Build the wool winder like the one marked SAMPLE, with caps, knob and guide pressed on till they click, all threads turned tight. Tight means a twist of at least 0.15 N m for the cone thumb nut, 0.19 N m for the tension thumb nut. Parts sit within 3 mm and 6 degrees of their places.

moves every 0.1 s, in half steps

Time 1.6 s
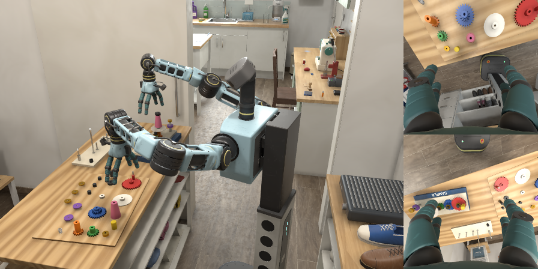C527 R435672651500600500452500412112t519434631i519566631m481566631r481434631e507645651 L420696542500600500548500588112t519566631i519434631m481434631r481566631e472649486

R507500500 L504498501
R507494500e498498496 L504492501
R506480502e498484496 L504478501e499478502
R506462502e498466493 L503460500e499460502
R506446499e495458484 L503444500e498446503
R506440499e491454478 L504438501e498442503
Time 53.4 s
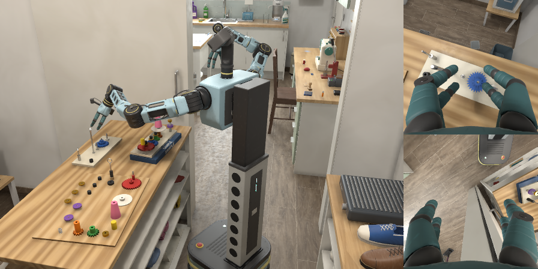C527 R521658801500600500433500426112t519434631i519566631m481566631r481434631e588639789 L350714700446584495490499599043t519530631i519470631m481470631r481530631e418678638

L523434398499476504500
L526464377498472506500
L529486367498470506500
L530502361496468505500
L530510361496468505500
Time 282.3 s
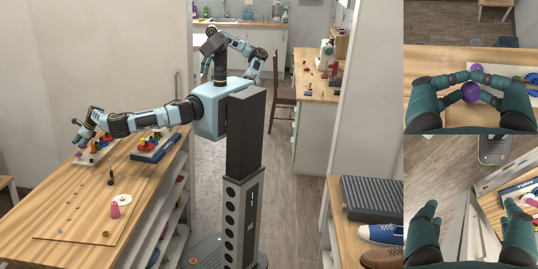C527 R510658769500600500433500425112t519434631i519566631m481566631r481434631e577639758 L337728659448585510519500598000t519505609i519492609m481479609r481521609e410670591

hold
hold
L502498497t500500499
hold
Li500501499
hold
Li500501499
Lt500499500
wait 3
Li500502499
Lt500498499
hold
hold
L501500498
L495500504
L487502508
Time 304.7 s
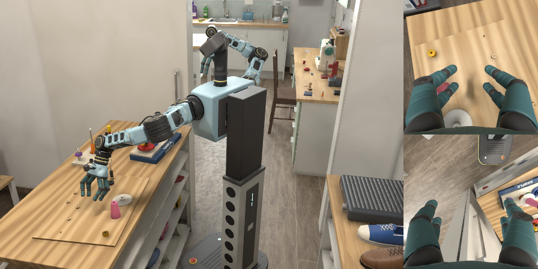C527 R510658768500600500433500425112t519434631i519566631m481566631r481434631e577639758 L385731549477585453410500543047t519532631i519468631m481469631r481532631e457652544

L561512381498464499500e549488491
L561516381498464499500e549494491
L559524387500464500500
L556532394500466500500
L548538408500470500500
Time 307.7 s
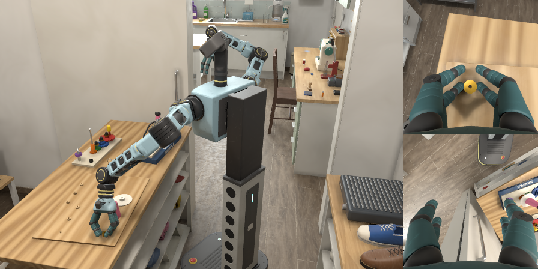C527 R510658768500600500433500425112t519434631i519566631m481566631r481434631e577639758 L402749517496585447400500508015t519515631i519484631m481480631r481518632e463654542

Lt500495500i500505500m500499500
Lt500495500i500505500
Lt500495500i500505500
Lt500495500i500505500
Lt500495500i500505500
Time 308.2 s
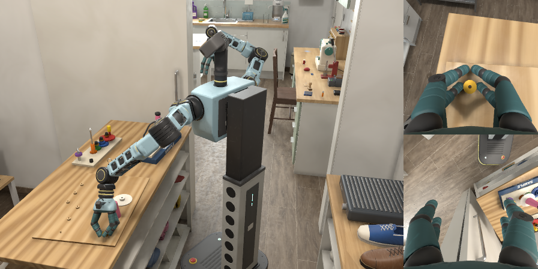C527 R510658768500600500433500425112t519434631i519566631m481566631r481434631e577639758 L402749517496585447400500508001t519507631i519491631m481479631r481519632e463654542

Lt500496500i500505500
Lt500499499i500503499m500504499r500495499
L503498500t500496497i500507496m500509497r500490496
L503492500t500498498i500504497m500506498r500493498
L503484500
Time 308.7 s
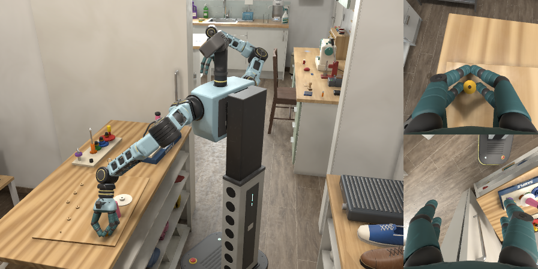C527 R510658768500600500433500425112t519434631i519566631m481566631r481434631e577639758 L402749516496585447400500508000t519506630i519493630m481480631r481517631e463654542

L501474498
L500466500
L502466501
L503472500e517498497
L503482500e511500498
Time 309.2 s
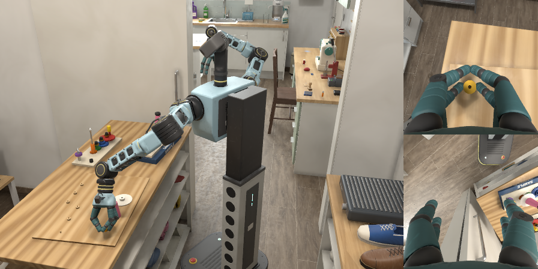C527 R510658768500600500433500425112t519434631i519566631m481566631r481434631e577639758 L402743516496585447400500508000t519506630i519493630m481480631r481517631e466652542

hold
hold
hold
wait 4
L497492508500502500500
L494482518500506500500
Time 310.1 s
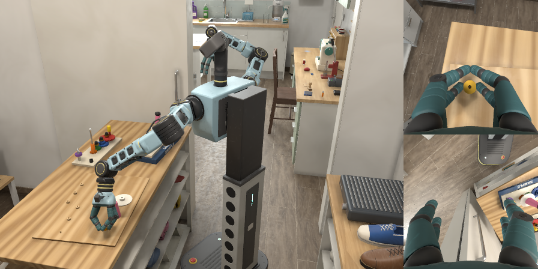C527 R510658768500600500433500425112t519434631i519566631m481566631r481434631e577639758 L401742517496585447400500509000t519506630i519493630m481480631r481517631e467652542

L484468538502510501500
L476456557502516501500
L466452579500522500500
L459454596500526500500e482494504
L451464610500528500500e473506503
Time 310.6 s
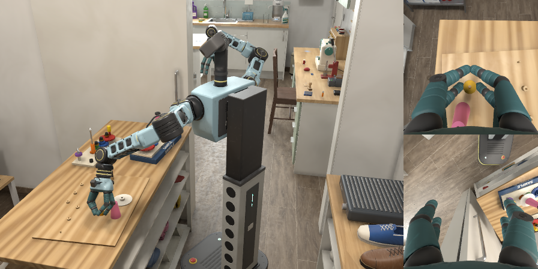C527 R510658768500600500433500425112t519434631i519566631m481566631r481434631e577639758 L395733532488585448403500522000t519506630i519493630m481480631r481517631e466649543

L447472615500530500500
L446480617500532500500
L447482620500532500500
L448484621500532500500
L448484621502532501500e437524518
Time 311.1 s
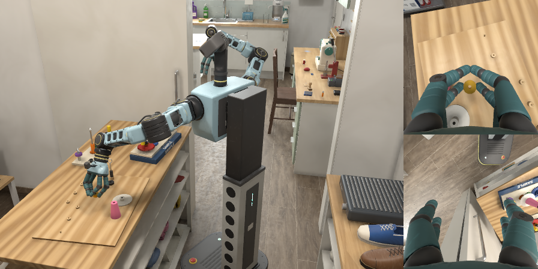C527 R510658768500600500433500425112t519434631i519566631m481566631r481434631e577639758 L383729557477585452410501544000t519506630i519493630m481480631r481517631e456651545

L448486621502534501500e433526523
L448484621502534501500e434528526
L448484621500532500500
L448484621500532500500
L448484621500532500500
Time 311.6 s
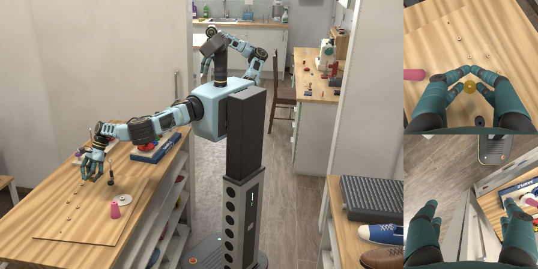C527 R510658769500600500433500425112t519434631i519566631m481566631r481434631e577639758 L371726582467585459423501564000t519506630i519493630m481480631r481517631e441657550

L448484621502534501500
L447484622502534501500
L448484621502532501500
L448484621502532501500t500499500i500503499
L450484622502532501500
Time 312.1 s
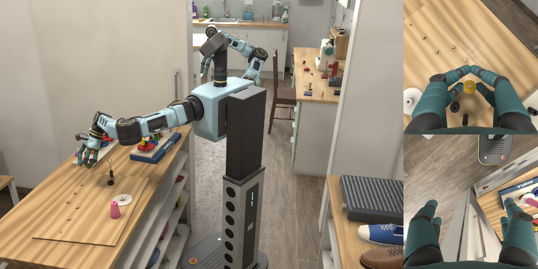C527 R510658769500600500433500425112t519434631i519566631m481566631r481434631e577639758 L359723608458585468440501580000t519506630i519493630m481480631r481517631e426663562

L450482622502534501500e441520573
L450482622502534501500t500498499r500495498e445516578
L448482621500534503500
L448484621500532503500m500505499
L448484621500532503500
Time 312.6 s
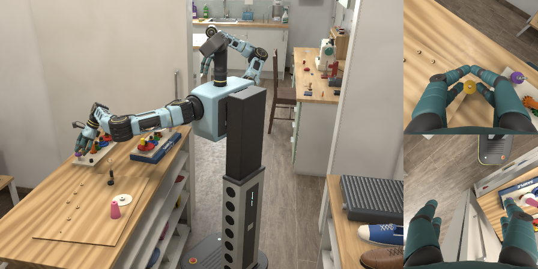C527 R510658769500600500433500425112t519434631i519566631m481566631r481434631e577639758 L347720634452585479460500592000t519506630i519493630m481480631r481517631e415667578

L448488621502532501500
L451496618502532501500
L452506612502532501500
L459516599500528503500
L467522582500524503500
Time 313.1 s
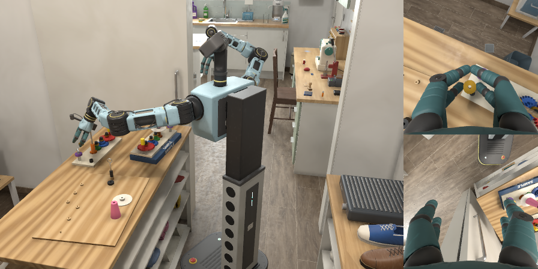C527 R510658769500600500433500425112t519434631i519566631m481566631r481434631e577639758 L337721658449585489481500598000t519506630i519493630m481480631r481517631e408670598

L476520559500518503500
L484516535
L493510517502506501500
L496504505
hold
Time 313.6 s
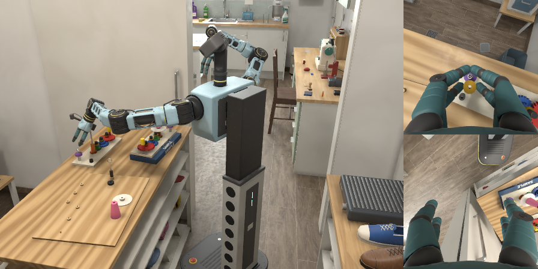C527 R510658769500600500433500425112t519434631i519566631m481566631r481434631e577639758 L334724665448585493487500599000t519506630i519493630m481480631r481517631e408671606

hold
hold
hold
hold
L502498497
hold
L502498497
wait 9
L494502498
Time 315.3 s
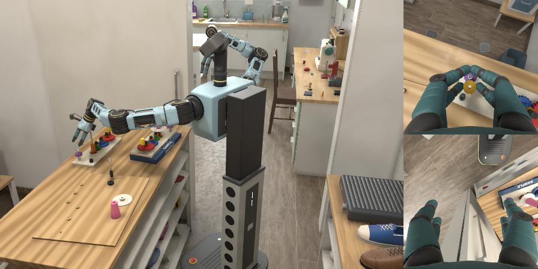C527 R510658769500600500433500425112t519434631i519566631m481566631r481434631e577639758 L334724664448585493487500599000t519506630i519493630m481480631r481517631e408671606

L485506497
L478510496
L475512497
L482512497
L491512498
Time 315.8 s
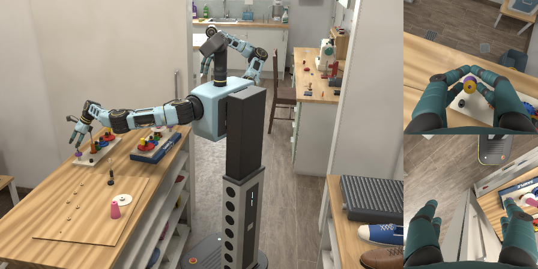C527 R510658769500600500433500425112t519434631i519566631m481566631r481434631e577639758 L329726664448585493487500599000t519506630i519493630m481480631r481517631e408672609

L498514499
L501516498
L501518498
L501516498
L503512500
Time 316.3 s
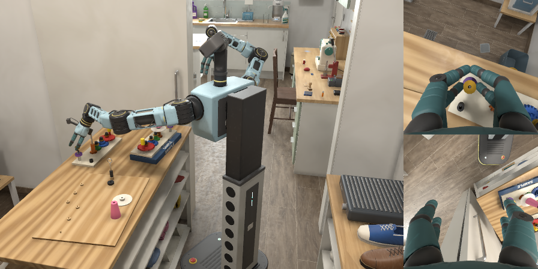C527 R510658769500600500433500425112t519434631i519566631m481566631r481434631e577639758 L329730664448585493487500599000t519506630i519493630m481480631r481517631e408674610

hold
hold
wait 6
Lt500501500i500502499m500504499r500496499
Lt500509501i500493501m500499500r500503500
Lt500520501i500481501m500492500r500511500
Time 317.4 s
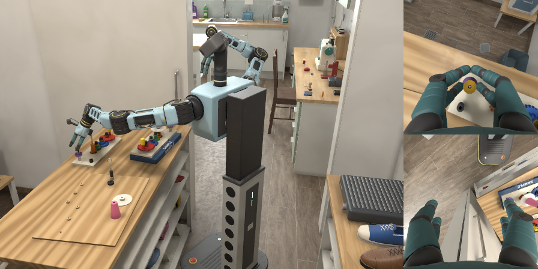C527 R510658769500600500433500425112t519434631i519566631m481566631r481434631e577639758 L329730664448585493487500599004t519510631i519490631m481479631r481518631e408674610

L501498498t500523501i500477501m500490500r500513500
L501490498t500517500i500482500m500490500r500512500
L504482495m500494500r500507500
L509468487500496500500m500498500r500503500
L521458475499490502500
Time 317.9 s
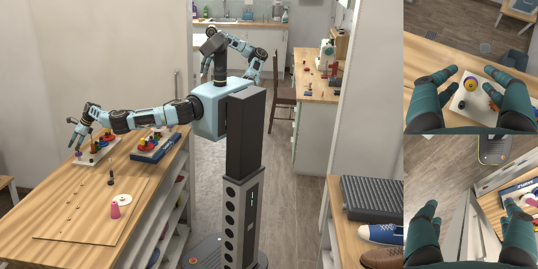C527 R510658769500600500433500425112t519434631i519566631m481566631r481434631e577639758 L330727663448585493486500599045t519531631i519470631m481469631r481530631e408673609

L536452457499482502500
L552452439499474502500
L567464420499466502500
L576478407499460502500
L582494399499456502500
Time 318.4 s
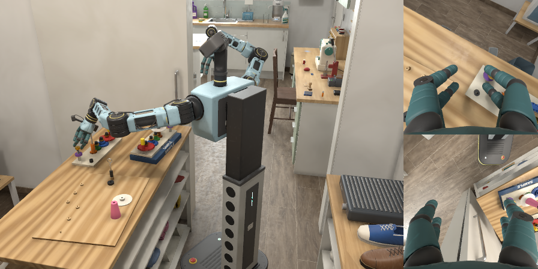C527 R510658769500600500433500425112t519434631i519566631m481566631r481434631e577639758 L342720649449584482466500594045t519531631i519469631m481469631r481531631e409670595

L586506397499454502500
L589512396498454503500
L589516396496454502500
L589516396496454502500
L589516396497454500500
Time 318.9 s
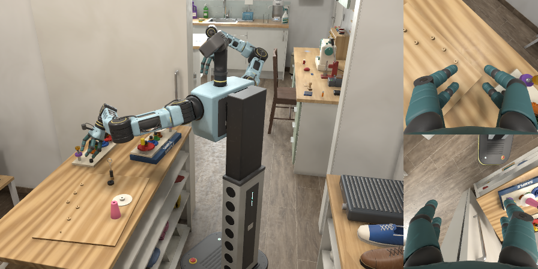C527 R510658769500600500433500425112t519434631i519566631m481566631r481434631e577639758 L360723627455582465438499579045t519531631i519469631m481469631r481531631e415669578

L590518395497454500500
L589518396497454500500
L589520396497454500500
L590520398496454499500
L590520398496454499500
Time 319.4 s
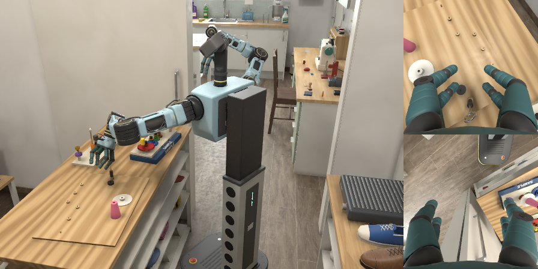C527 R510658769500600500433500425112t519434631i519566631m481566631r481434631e577639758 L378727606467581452417499555045t519531631i519469631m481469631r481531631e423665565

L590520398496452499500
L589522399496454499500
L588526401496454499500e552476454
L583534405496456499500e551480458
L578540411497458500500
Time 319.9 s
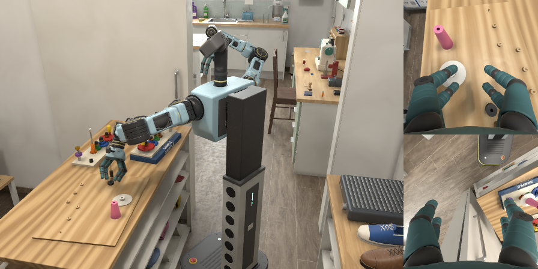C527 R510658769500600500433500425112t519434631i519566631m481566631r481434631e577639758 L396732586484580442404500526045t519531631i519469631m481469631r481531631e434659555

L569544424497464500500
L557544436497472500500
L540536455498480499500
L527526470498486499500
L516514485
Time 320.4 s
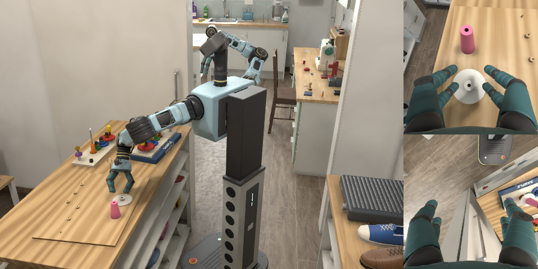C527 R510658769500600500433500425112t519434631i519566631m481566631r481434631e577639758 L406740575495579439400500509045t519531631i519469631m481469631r481531631e440656551

hold
hold
hold
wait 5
L500508500t500495500i500505500m500505500r500495500
L500518500502500501500
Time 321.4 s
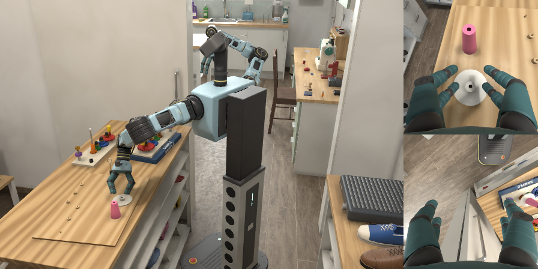C527 R510658769500600500433500425112t519434631i519566631m481566631r481434631e577639758 L406741574495579438400500508042t519529631i519471631m481471631r481529631e440656551

L500530500t500495500i500505500m500505500r500495500
L500536500t500495500i500505500m500505500r500495500
L502534501t500495500i500505500m500505500r500495500
L501524498t500495500i500505500m500505500r500495500
L503514500t500495500i500505500m500505500r500495500
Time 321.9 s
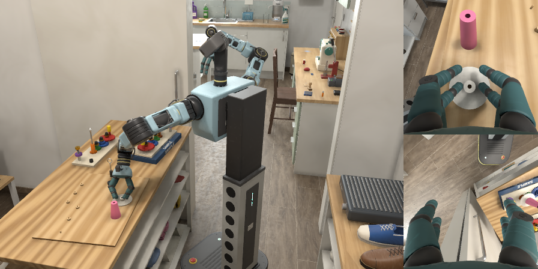C527 R510658769500600500433500425112t519434631i519566631m481566631r481434631e577639758 L406748574495579439400500508027t519521631i519478631m481478631r481522631e436658553

Lt500495500i500505500m500505500r500495500
Lt500495500i500505500m500505500r500495500
Lt500495500i500505500m500505500r500495500
Lt500495500i500505500m500501500r500500499
L501500498500498500500t500495500i500505500r500500499
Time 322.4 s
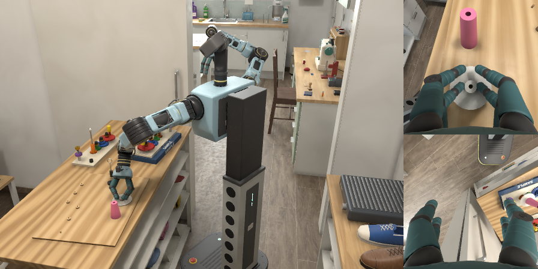C527 R510658769500600500433500425112t519434631i519566631m481566631r481434631e577639758 L406748575495579439400500508013t519514631i519485631m481481632r481519631e436658553

Lt500495500i500505500
L501500498500500500500t500495500i500505500
Lt500495500i500505500r500501500
Lt500495500i500505500
Lt500495500i500505500
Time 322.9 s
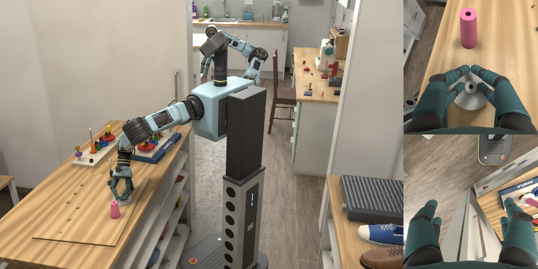C527 R510658769500600500433500425112t519434631i519566631m481566631r481434631e577639758 L406748574495579439400500508000t519507631i519492631m481482631r481521631e436658553

Lt500499499i500502499m500503499r500498500
L501494498t500496497i500506496m500508497r500493498
L501486498t500497498i500506497m500507498
L503474500t500498499i500504498m500505499r500495499
L503466500
